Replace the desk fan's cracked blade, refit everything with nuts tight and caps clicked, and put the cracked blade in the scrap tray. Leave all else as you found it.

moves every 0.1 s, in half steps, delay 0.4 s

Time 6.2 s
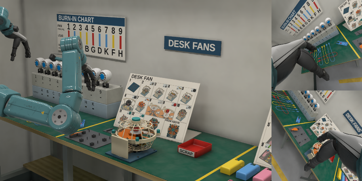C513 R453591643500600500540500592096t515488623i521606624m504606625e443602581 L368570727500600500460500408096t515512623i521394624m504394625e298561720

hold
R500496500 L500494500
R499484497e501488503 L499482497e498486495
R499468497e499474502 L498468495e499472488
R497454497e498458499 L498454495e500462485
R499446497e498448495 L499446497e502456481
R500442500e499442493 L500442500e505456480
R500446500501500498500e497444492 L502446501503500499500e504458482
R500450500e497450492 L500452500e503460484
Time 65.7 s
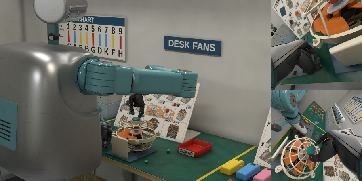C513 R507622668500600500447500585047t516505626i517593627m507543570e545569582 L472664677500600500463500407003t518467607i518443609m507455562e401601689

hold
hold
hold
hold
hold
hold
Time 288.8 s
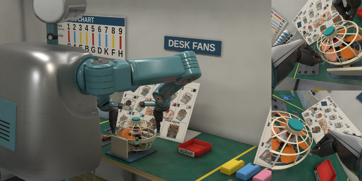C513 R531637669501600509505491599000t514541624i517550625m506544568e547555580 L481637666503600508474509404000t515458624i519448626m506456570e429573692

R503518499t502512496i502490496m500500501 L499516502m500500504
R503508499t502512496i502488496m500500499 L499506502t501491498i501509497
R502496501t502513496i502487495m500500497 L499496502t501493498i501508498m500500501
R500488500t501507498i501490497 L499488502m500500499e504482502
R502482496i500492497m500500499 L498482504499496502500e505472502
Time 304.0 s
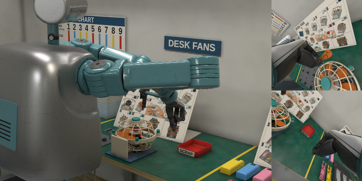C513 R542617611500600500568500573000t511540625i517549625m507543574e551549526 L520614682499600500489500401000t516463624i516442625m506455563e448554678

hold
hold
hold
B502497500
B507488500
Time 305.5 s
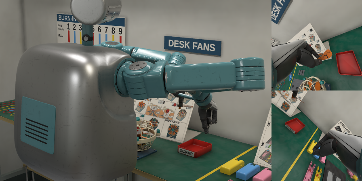C513 R577618603500600500568500573000t511540625i517549625m507543574e586549519 L561611672500600500478500402000t515463624i516442625m506455563e485556667

Rt506521492i504482492
Rm500500497
Rt507519493i503483493m500500497
Rm500500497
Rt508515495i503486494m500500497
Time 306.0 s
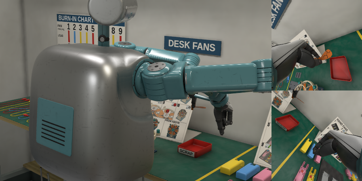C513 R584617601500600500568500573000t510543624i517549625m507543572e594549517 L568611670500600500478500402000t515463624i516442625m506455563e493556665

Rt506499501i499503501m500501498
Ri499504501m500500502
Rm500500504
Rt506508498i501494498
Rt505502500i500501501m500500503
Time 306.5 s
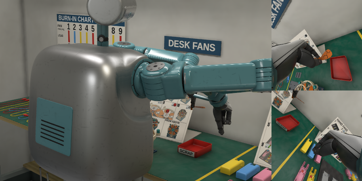C513 R584617601500600500568500573000t509543624i517548625m507544568e594549517 L568611670500600500478500402000t515463624i516442625m506455563e492556666

hold
Rm500500502
Rt505504499i500499500
Rt504505499
Rt505510497i501493498m500500499
Rt505518494i502485494m500500497
Rt505513496i502488496
Rt504501500i498502500m500500497
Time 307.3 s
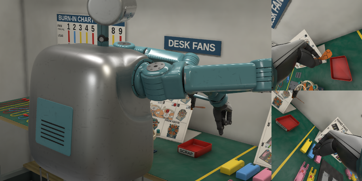C513 R584618601500600500568500573000t511541625i517550625m507543573e594549517 L568611670500600500478500402000t515463624i516442625m506455563e493556665

Rm500500501
Rm500500502
Rm500500503
Rm500500502
Rm500500502
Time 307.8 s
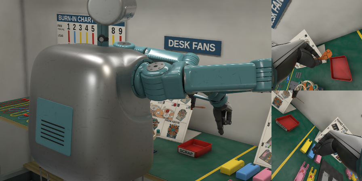C513 R584618601500600500568500573000t510541625i518548625m507543570e594549517 L568611670500600500478500402000t515463624i516442625m506455563e493556665

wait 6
L500516500e500518500
L498536499e500538500
L498560499e498558499
L498574499e497562497
L497586497e497560492
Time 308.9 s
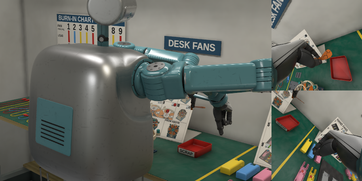C513 R584617601500600500568500573000t510540625i517548624m507543574e594549517 L569611670500600500478500402000t515463624i516442625m506455563e493557665

L497590497e495564487
L496588498e497562483
L498582499
L498566499
L499548497
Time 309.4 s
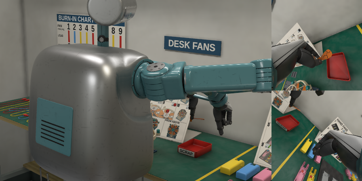C513 R585617601500600500568500573000t510540625i517548624m507543574e594549517 L568629669500600500478500402000t515463624i516442625m506455563e492573664

L498524499
hold
hold
L500500500
hold
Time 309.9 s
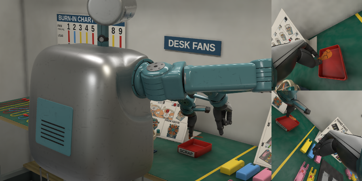C513 R584618601500600500568500573000t510540625i517548624m507543574e594549517 L567646669500600500478500402000t515463624i516442625m506455563e492582660

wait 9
Lt500491497i502512496
hold
hold
hold
hold
hold
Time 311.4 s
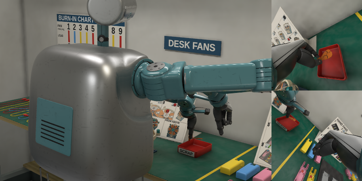C513 R584618601500600500568500573000t510540625i517548625m507543574e594549517 L567647669500600500478500402000t515463624i516442625m506455563e492582660

L499514502
L497530503
L497542503
L498544504e497530483
L499538502e497530483
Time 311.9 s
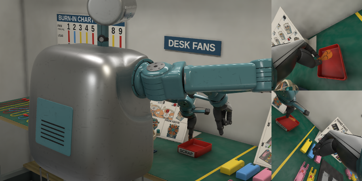C513 R584617601500600500568500573000t510540625i517548625m507543574e594549517 L567647669500600500478500402000t515463624i516442625m506455563e492582660

L500528500e498524486
L500514500e497512492
hold
L500502500
L500502500
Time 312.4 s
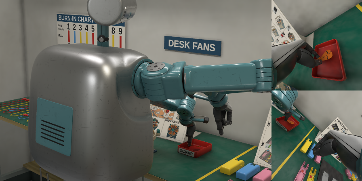C513 R584618601500600500568500573000t510540625i517548625m507543574e594549517 L567657670500600500478500402000t515463624i516442625m506455563e491589656

hold
hold
Lt501494498i501506498
Lt500499500i500501500
Lt500501500i500499500
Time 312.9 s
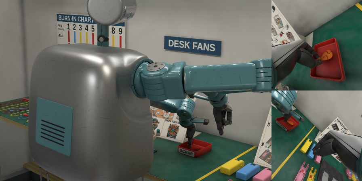C513 R584618601500600500568500573000t510540625i517548625m507543574e594549517 L567658670500600500478500402000t515463624i516442625m506455563e491589655

Lt500502500i500498500
Lt500502500i500498500
Lt500502500i499497500
Lt500508500i499493500m500500502
Lm500500504
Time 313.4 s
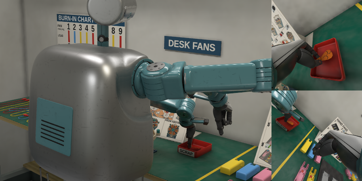C513 R584618601500600500568500573000t510540625i517548625m507543574e594549517 L567658670500600500478500402002t515465624i516441625m506455563e491589655

Lm500501505
Lm500501508
hold
Lm500500505
hold
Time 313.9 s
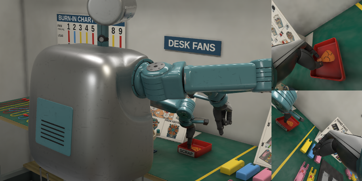C513 R584617601500600500568500573000t510540625i517548625m507543574e594549517 L567658670500600500478500402013t514473624i515433625m506455566e491589655

Lm500500502
L500490500
L500466500
L498440499
L494416493
L487402485
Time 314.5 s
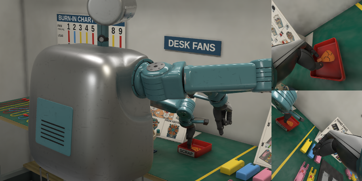C513 R584618601500600500568500573000t510540625i517548625m507543574e594549517 L567658670500600500478500402014t514473624i515433626m507456574e491589656

L479398478e489454539
L472400470
L466404463
L466414463e493462521
L472432470e497456516
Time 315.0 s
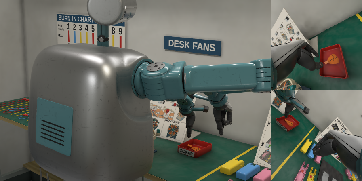C513 R584618601500600500568500573000t510540625i517548625m507543574e594549517 L565638668501600501478501402014t514474624i515433626m507457574e489581665

L480454480e500460511
L492480490
hold
hold
L500500500
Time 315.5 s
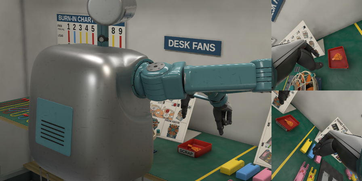C513 R584617601500600500568500573000t510540625i517548625m507543574e594549517 L557617660501600501478501402014t514474624i515433626m507457574e487570670

hold
hold
hold
hold
hold
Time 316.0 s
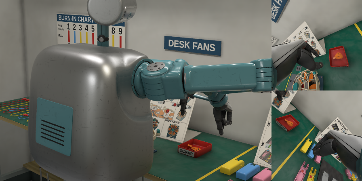C513 R584618601500600500568500573000t510540625i517548625m507543574e594549517 L557616659500600500478500402014t514474624i515433626m507456574e487570670

hold
hold
hold
hold
hold
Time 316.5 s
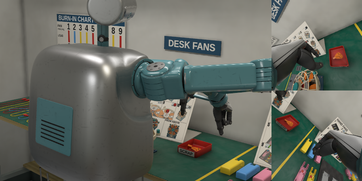C513 R584618601500600500568500573000t510540625i517548625m507543574e594549517 L557616659500600500478500402014t514474624i515433626m507456574e487570670

done
